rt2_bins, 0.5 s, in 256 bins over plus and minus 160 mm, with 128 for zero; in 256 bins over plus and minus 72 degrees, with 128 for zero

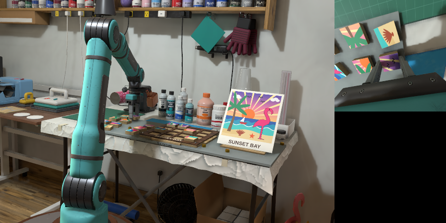R 550 458 47, 0 0 -100, 91 42 0, 47. Camera -438 -1140 440, 59 78 -19, 80 -60 5

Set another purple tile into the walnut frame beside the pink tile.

0 149 75 147 128 128 128 167
